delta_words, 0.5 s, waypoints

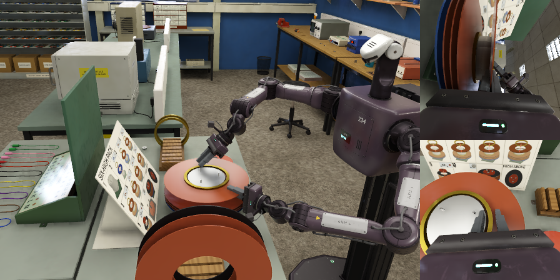R -25 710 1257, -68 70 -19, -27 -1 96, 24. L 91 734 1096, -76 1 65, -1 -100 1, 2. Base. Camera 1680, 1 44 90, 100 -2 0

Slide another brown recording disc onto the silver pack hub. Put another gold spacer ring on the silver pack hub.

R left 1 up 31 away 19 L down 15 tipnear 1 tipright 1 close 2 B500500500
